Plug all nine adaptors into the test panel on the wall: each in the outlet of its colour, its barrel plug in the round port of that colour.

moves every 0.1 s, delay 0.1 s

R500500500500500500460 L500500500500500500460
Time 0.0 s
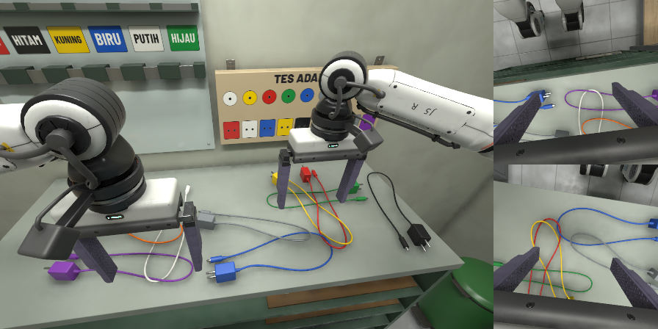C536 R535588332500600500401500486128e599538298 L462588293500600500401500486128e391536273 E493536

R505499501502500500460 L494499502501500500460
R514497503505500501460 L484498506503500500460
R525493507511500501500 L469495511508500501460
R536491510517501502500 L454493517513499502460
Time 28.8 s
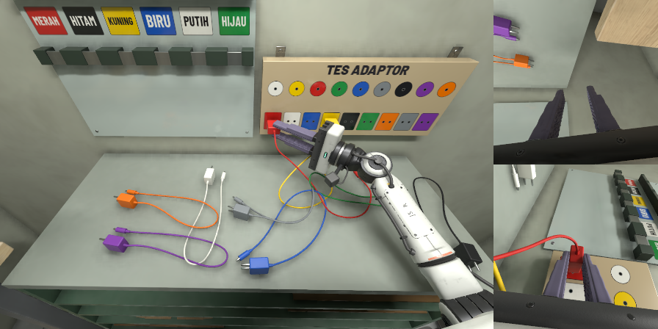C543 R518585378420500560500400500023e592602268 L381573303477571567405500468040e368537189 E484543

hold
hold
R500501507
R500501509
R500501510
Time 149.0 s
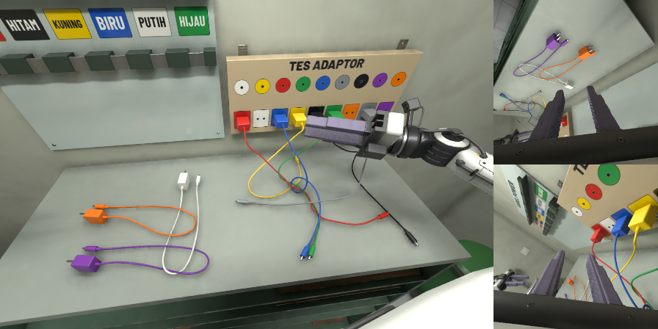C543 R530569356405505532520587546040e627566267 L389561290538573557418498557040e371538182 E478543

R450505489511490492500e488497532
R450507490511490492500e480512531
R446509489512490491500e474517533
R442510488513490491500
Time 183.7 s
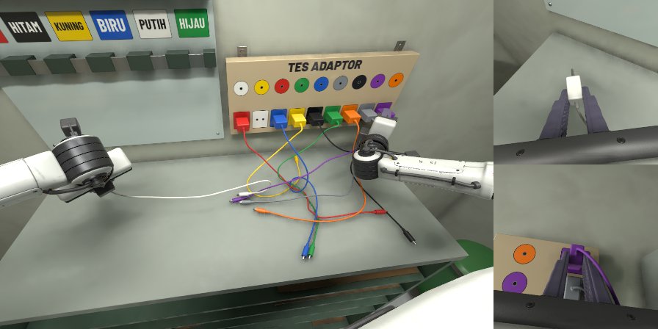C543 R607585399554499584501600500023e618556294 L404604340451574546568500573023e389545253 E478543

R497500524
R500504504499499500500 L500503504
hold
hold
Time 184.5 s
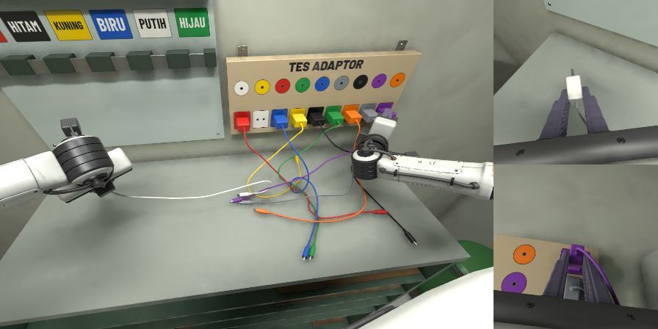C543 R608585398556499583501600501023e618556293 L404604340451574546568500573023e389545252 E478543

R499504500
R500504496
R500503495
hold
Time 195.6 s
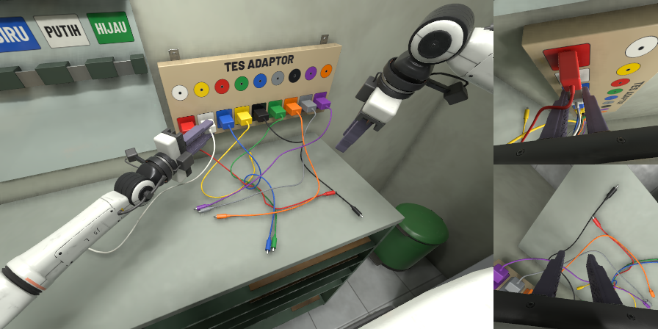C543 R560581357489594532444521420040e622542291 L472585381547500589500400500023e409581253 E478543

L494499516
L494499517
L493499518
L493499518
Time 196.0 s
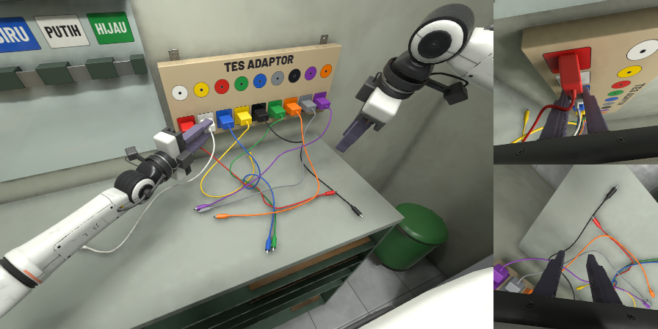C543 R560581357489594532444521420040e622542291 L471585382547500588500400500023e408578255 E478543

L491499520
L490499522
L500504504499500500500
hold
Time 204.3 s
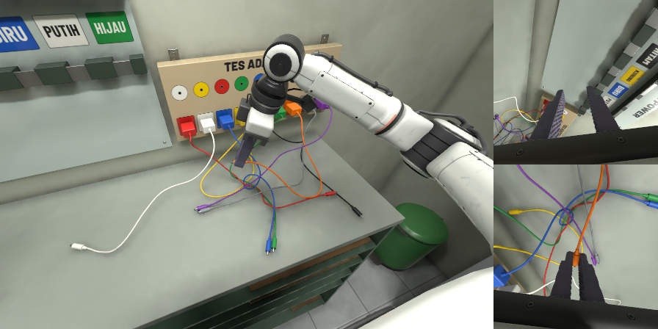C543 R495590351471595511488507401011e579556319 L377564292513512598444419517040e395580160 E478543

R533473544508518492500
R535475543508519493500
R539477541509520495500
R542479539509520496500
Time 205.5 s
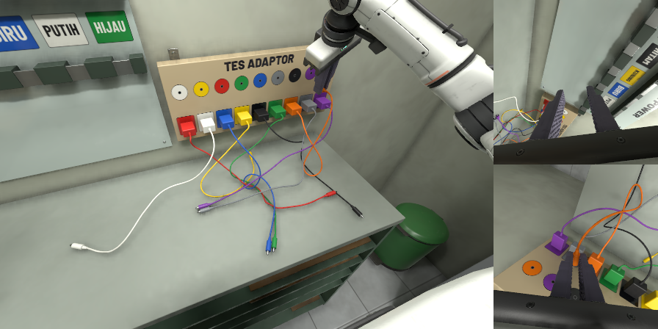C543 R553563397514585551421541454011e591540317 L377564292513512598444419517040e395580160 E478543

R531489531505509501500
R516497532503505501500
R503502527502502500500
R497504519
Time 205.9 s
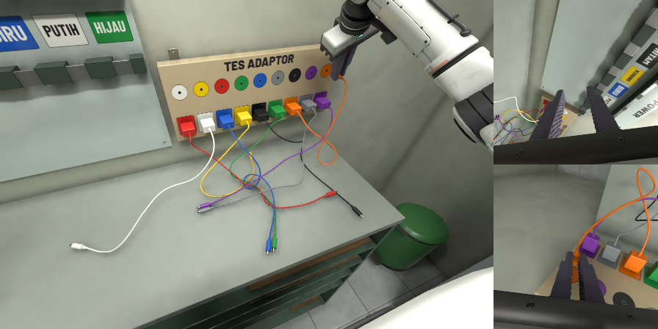C543 R565559410519582553415541467011e590537317 L377564292513512598444419517040e395580160 E478543

R496502510
hold
hold
hold
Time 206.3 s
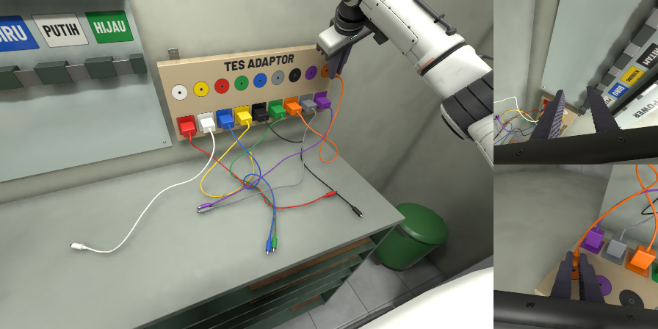C543 R564560414519582554415542467011e586537319 L377564292513512598444419517040e395580160 E478543

R498501502
R497501505501501499500
R497501506
R498500505500500500500
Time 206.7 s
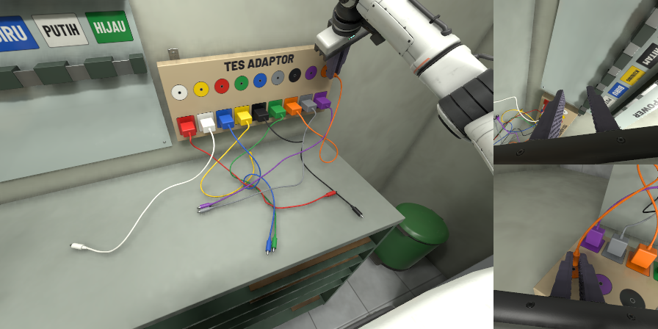C543 R563560416520581555416543468011e585537320 L377564292513512598444419517040e395580160 E478543

R498500506
R498500506
R498500504
hold
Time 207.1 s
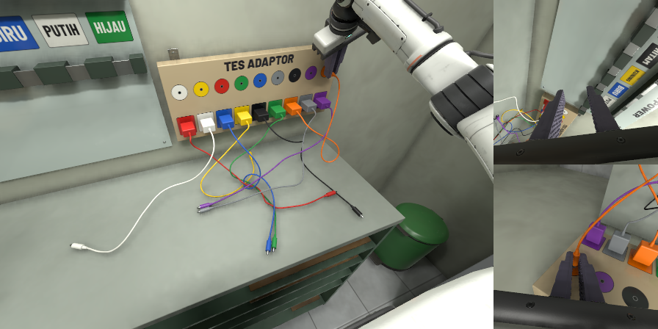C543 R562560418520582554415542468011e582536321 L377564292513512598444419517040e395580160 E478543

hold
hold
hold
R498500504
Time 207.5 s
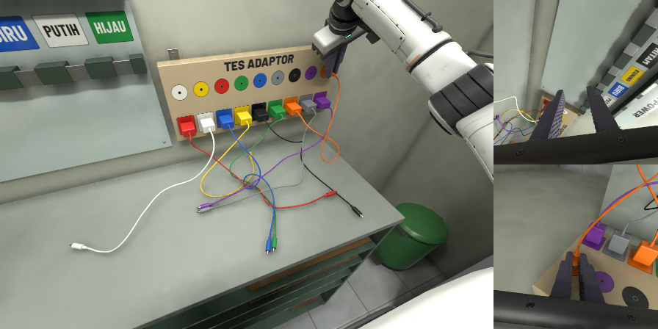C543 R562560418520582554415542468011e581536321 L377564292513512598444419517040e395580160 E478543

R497500506
R497500508
R496501509
R496501510
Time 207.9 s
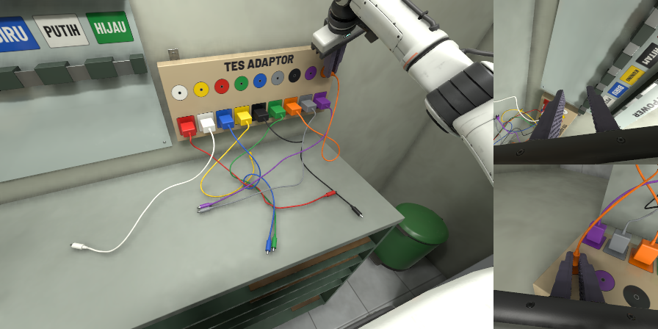C543 R562560419521582553415542468011e580535322 L377564292513512598444419517040e395580160 E478543

R495501512
R494501514
R494501514
R500502502500500500500
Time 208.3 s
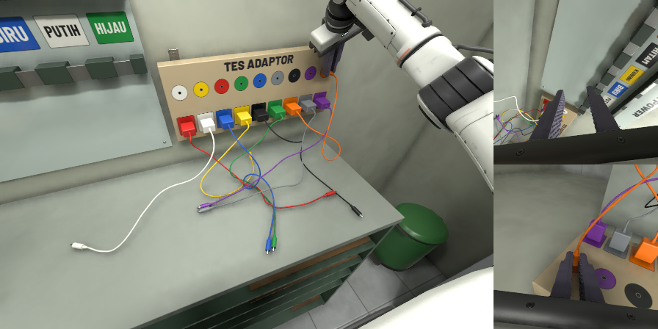C543 R562560420521583552415542468011e576534323 L377564292513511599444419517040e395580161 E478543

hold
hold
hold
hold
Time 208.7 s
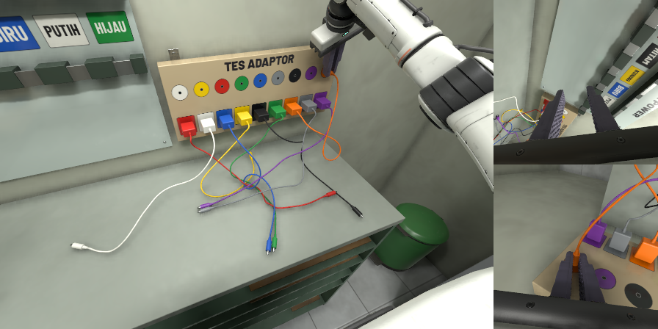C543 R562560420521583552415542468011e577534322 L377564292513512598444419517040e395580160 E478543

R500502500500500500515
R501502498
R501502497
hold
hold
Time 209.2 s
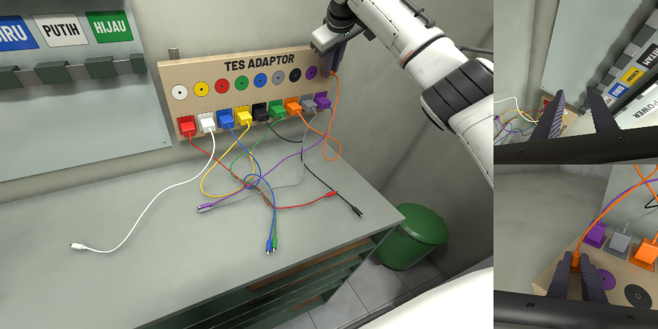C543 R562561419521583552415542468026e578535321 L377564292513512598444419517040e395580160 E478543

hold
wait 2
R499491493500500500496
R498482484500499500500
R492477470500497501500
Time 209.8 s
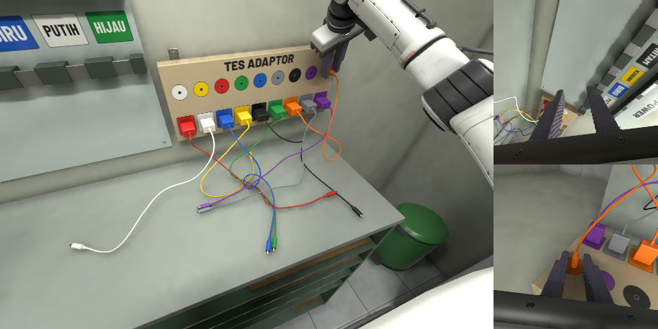C543 R562559417521583552415542468026e579534321 L377564292513512598444419517040e395580160 E478543

R484480459498493501500
R472497456496488502500
R462515458494483503500
R459526462493479503500e515514493
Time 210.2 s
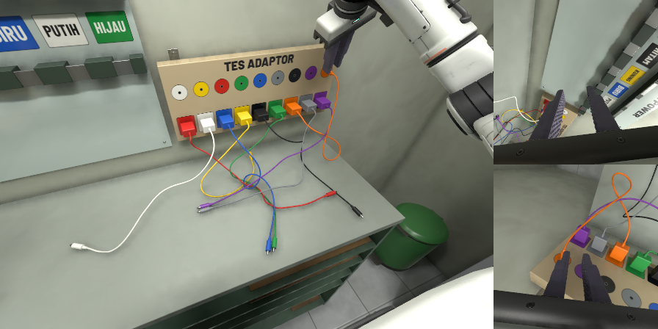C543 R555552402514584553419540458022e587536319 L377564292513512598444419517040e395580160 E478543

R459530465492477503500
R460531466492475504500
R461531467492474504500
R462530468492474504500
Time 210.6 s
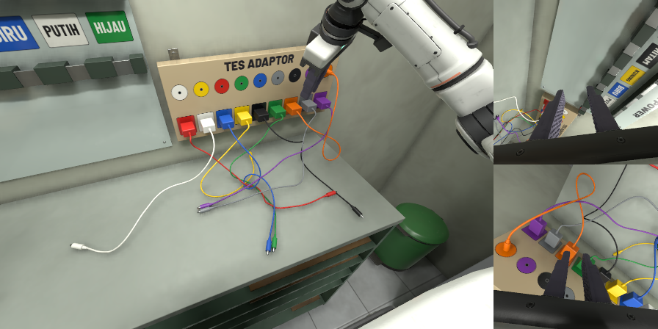C543 R537564386494589546436532430022e593543316 L377564292513512598444419517040e395580160 E478543

R462529468492474505500
R463528468492474505500
R464528467492474504500
R464528467493474504500
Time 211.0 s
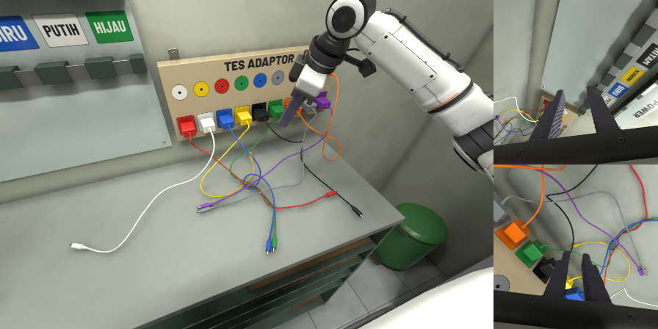C543 R521577371474592529467519407022e594549314 L377564292513512598444419517040e395580160 E478543

R464528467493474504500
R464528466493475504500e488513503
R464530465493477504500
R464532465494479503500
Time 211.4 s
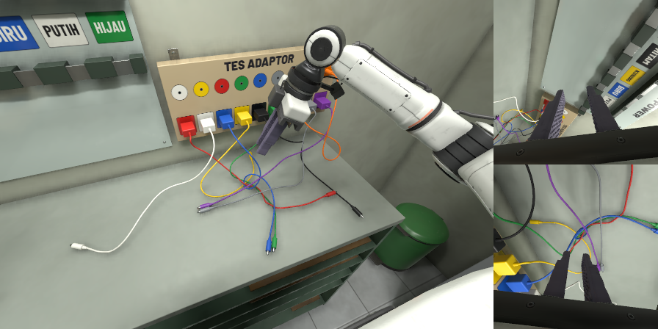C543 R506589356462592506505508400022e590556315 L377564292513512598444419517040e395580160 E478543

R465533467495481503500
R472533473496486503500
R481531481497491502500
R490525490
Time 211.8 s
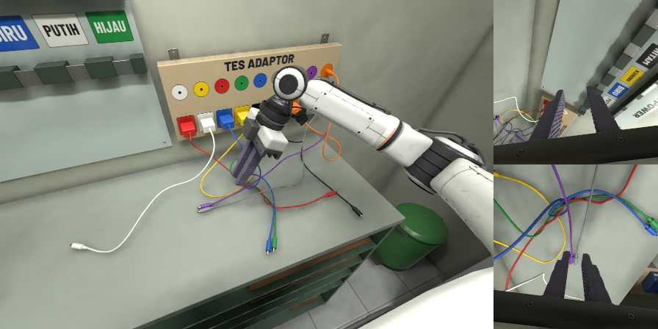C543 R491604342459590487533501405022e582564315 L377564292513512598444419517040e395580160 E478543

R496519496500499500500
R499510499
R500503500500500500500
hold
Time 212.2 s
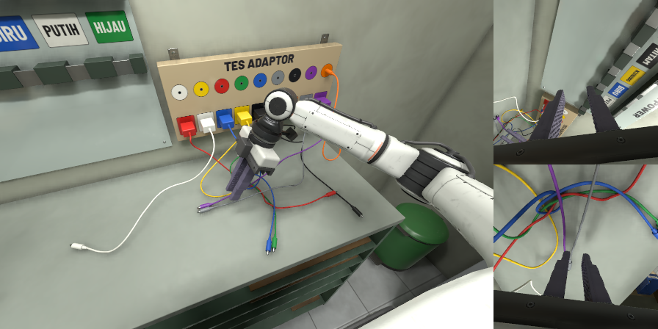C543 R488612339459590484536500407022e581568314 L377564292513512598444419517040e395580160 E478543

hold
R504504502
R508509503
R510514503
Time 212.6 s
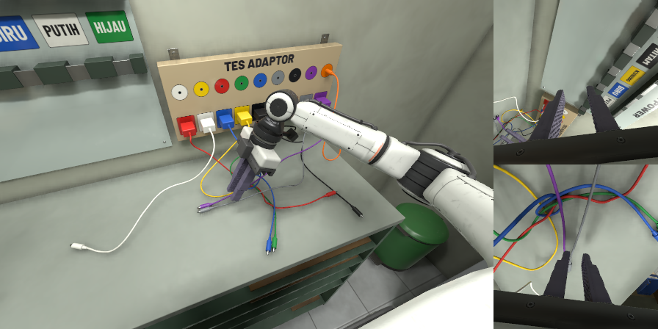C543 R490614340459590484536500407022e581568314 L377564292513512598444419517040e395580160 E478543

R511517503
R508517502
R504515502
R502511500
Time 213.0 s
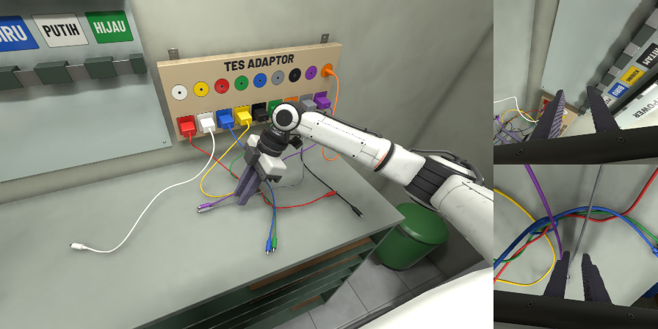C543 R493621341459590484536500407022e584570312 L377564292513512598444419517040e395580160 E478543

R500507500
R500503500
hold
hold
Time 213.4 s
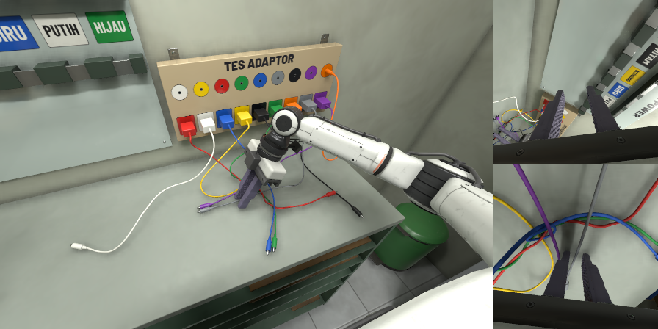C543 R493623341459590484536500407022e584571311 L377564292513512598444419517040e395580160 E478543

hold
R500500500500500500497
R500500500500500500496
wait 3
R500500500500500500497
hold
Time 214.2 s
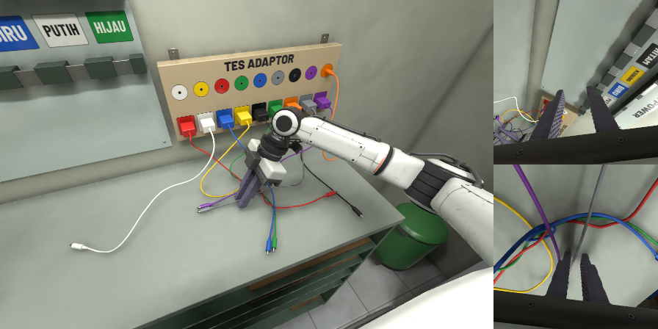C543 R494623341459590484536500407018e584571311 L377564292513512598444419517040e395580160 E478543

R500500500500500500497
hold
R500500500500500500497
hold
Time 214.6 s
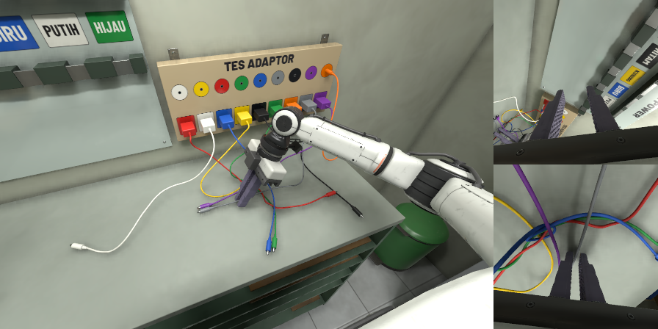C543 R494623341459590484536500407012e584571311 L377564292513512598444419517040e395580160 E478543

R500500500500500500497
hold
hold
hold
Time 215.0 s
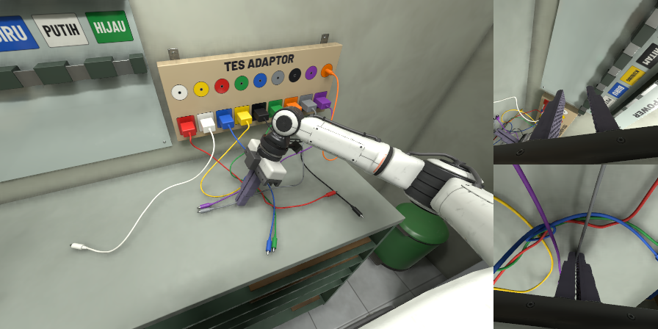C543 R494623341459590484536500407003e584571311 L377564292513512598444419517040e395580160 E478543

hold
R501499496
R503497490
R506496482
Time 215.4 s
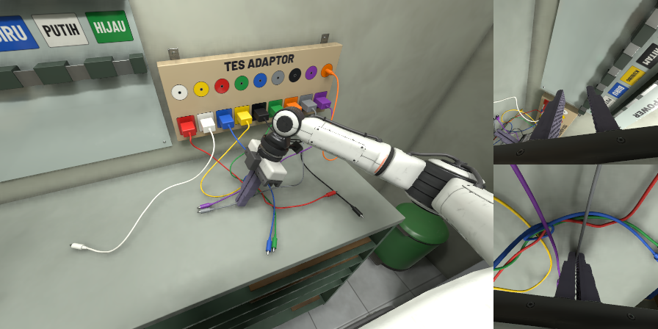C543 R494623339459590484536500407003e585571311 L377564292513512598444419517040e395580160 E478543

R509497476
R510499473
R510501472e519496491
R508502476
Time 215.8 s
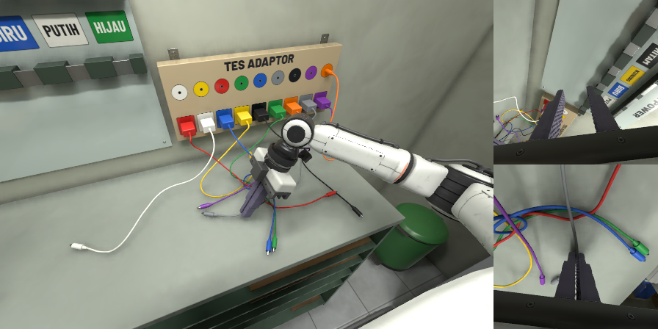C543 R498622329459590485536501407003e592571308 L377564292513512598444419517040e395580160 E478543

R507502481
R505501487
R503501491
hold
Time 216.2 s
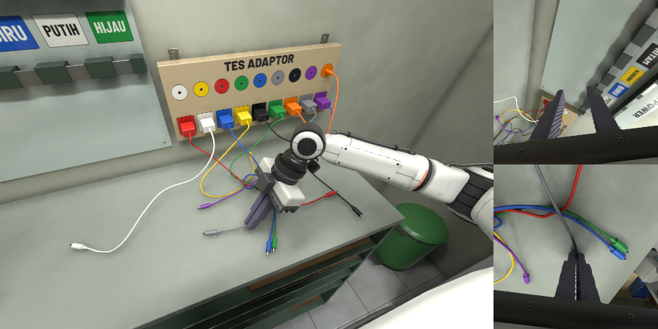C543 R501623322459590484536500407003e598570305 L377564292513512598444419517040e395580160 E478543

R500500499
hold
hold
hold
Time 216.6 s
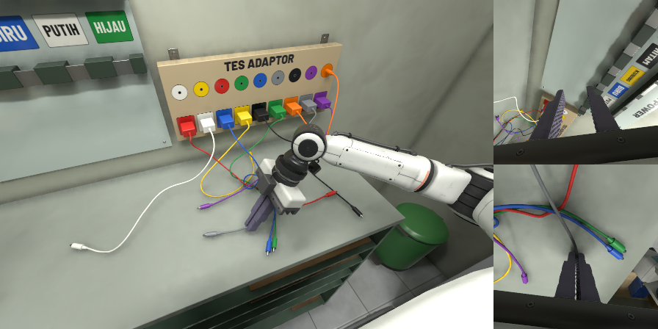C543 R501623321459590484536500407003e598570304 L377564292513512598444419517040e395580160 E478543

R500500500500500500523
hold
hold
hold
hold
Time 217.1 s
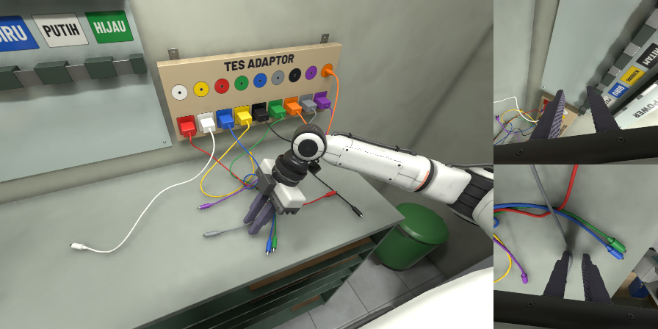C543 R501623321459590484536500407026e598570304 L377564292513512598444419517040e395580160 E478543

hold
hold
hold
R500491500
R499479500
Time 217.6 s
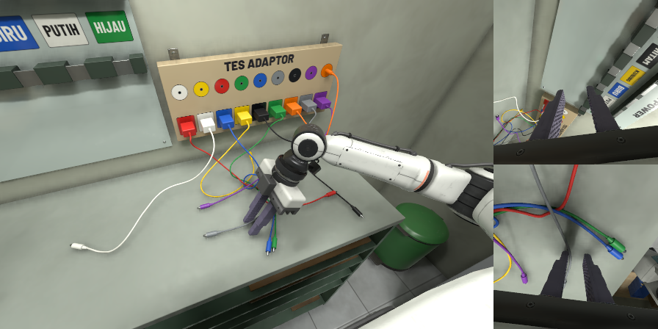C543 R501623321459590484536500407026e598570304 L377564292513512598444419517040e395580160 E478543

R495464502
R488456506
R473463515
R457476523
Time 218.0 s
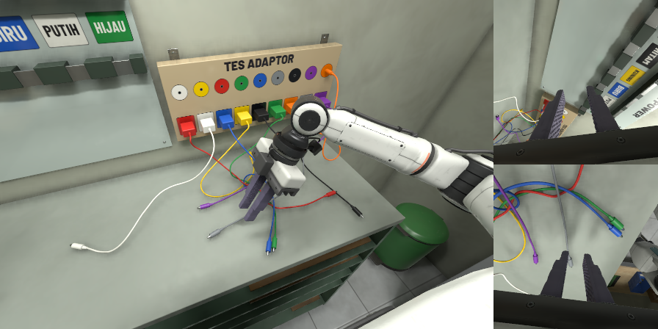C543 R497607323459590484536500407026e595566309 L377564292513512598444419517040e395580160 E478543

R448490527
R448501528500501499500
R457511523
R469518517
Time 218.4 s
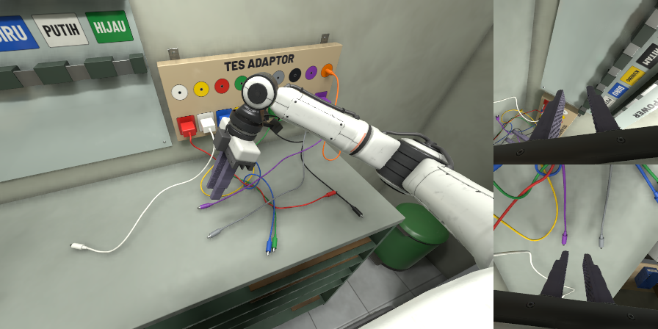C543 R475603334460590483536499407026e572565318 L377564292513512598444419517040e395580160 E478543

R484520510
R495518504
R500511501
hold
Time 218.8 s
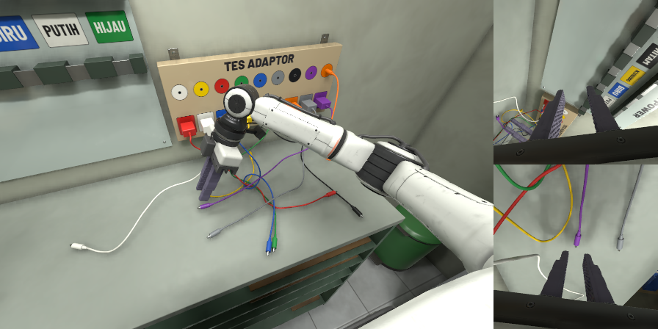C543 R469611337460590484536499407026e563567318 L377564292513512598444419517040e395580160 E478543

hold
hold
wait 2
R500501501
hold
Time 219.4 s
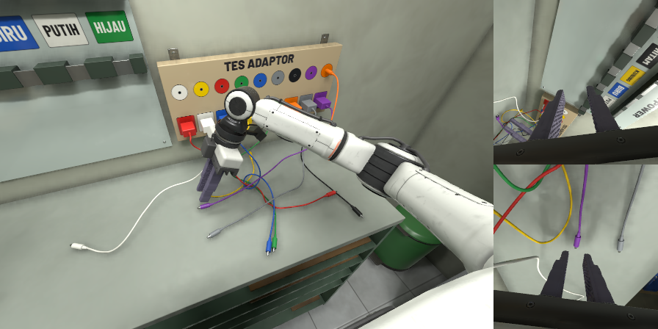C543 R469611337459590484536500407026e563568318 L377564292513512598444419517040e395580160 E478543

R500500500
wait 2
R501505500
R501511500500501500500
R501517500500502501500
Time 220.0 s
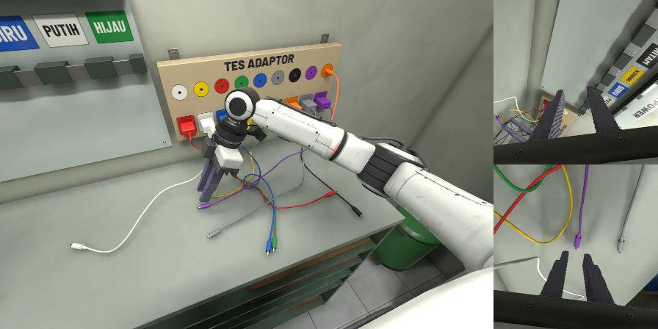C543 R469612337459590484536500407026e563568318 L377564292513512598444419517040e395580160 E478543

R500521500500502501500
R500520500
R500516500
R500510500
